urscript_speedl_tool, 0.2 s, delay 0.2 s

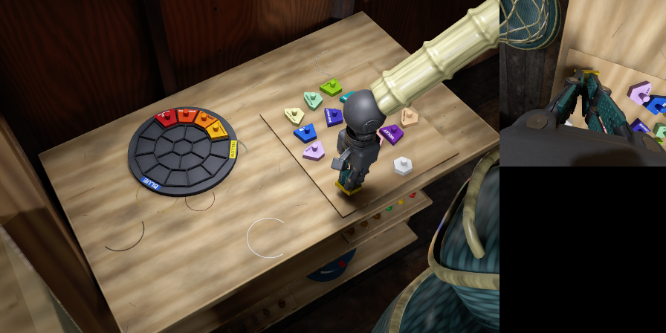R 197 1107 760, -1 100 0, -52 0 85, 10. Base. Camera 1188, -3 81 58, 100 4 0

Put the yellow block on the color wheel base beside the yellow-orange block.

speedl(in_tool([0.111, 0.123, -0.036, 0.00, -0.02, 1.03]), a=5)
rq_move(255)
set_base([0.000, 0.000, 0.00])
